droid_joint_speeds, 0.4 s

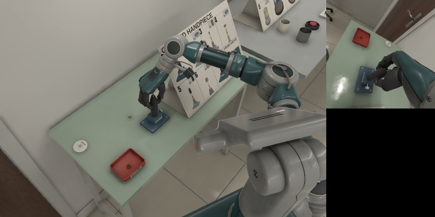R joints 88 33 -83 76 116 -74 -56, 582 -31 111, 0 -1 -100, -10 100 0, 20, tips 15 29 124, 24 64 126, 6 64 125, -10 40 62, -21 39 57. Torso joints 640. Base. Camera -31 193 864, 59 -25 -77, -42 -91 -3

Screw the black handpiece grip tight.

[0.43, 0.27, -0.58, 0.76, -0.90, 0.81, 2.31, 0.95, 0.001, 0.016, -0.009, -0.001, -0.009, -0.004, -0.002, -0.008, -0.004, 0.000, 0.000, -0.007, -0.001, 0.000, -0.005, -0.014, 0.000, 0.000, 0.000]
